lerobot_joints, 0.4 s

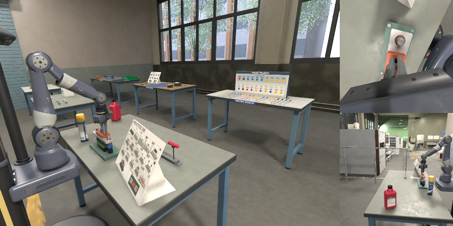R joints 0 11 113 0 56 -120, 363 0 151, 0 0 -100, -87 -50 0, 9. Torso joints 471. Base. Camera -31 -1090 580, 63 72 -29, 75 -67 -4
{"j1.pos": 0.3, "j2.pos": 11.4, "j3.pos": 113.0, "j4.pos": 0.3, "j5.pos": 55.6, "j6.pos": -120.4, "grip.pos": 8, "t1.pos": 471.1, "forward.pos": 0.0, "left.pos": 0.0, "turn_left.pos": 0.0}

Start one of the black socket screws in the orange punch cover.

{"j1.pos": 0.3, "j2.pos": 12.1, "j3.pos": 113.4, "j4.pos": 0.3, "j5.pos": 54.6, "j6.pos": -120.4, "grip.pos": 0, "t1.pos": 471.1, "forward.pos": 0.0, "left.pos": 0.0, "turn_left.pos": 0.0}
